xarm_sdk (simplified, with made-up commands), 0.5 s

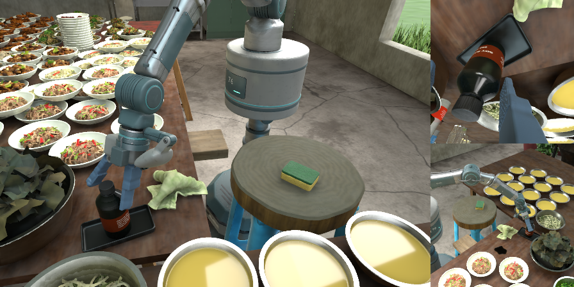R 745 407 861, 35 21 -91, -51 86 0, 90. Camera 801 882 1325, -44 -70 -57, -85 52 1
arm.set_servo_cartesian([745.0, 406.6, 861.1, -180.0, 23.9, -149.2])
arm.set_gripper_position(850)

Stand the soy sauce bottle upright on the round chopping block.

arm.set_servo_cartesian([757.0, 414.2, 829.8, -180.0, 24.3, -149.2])
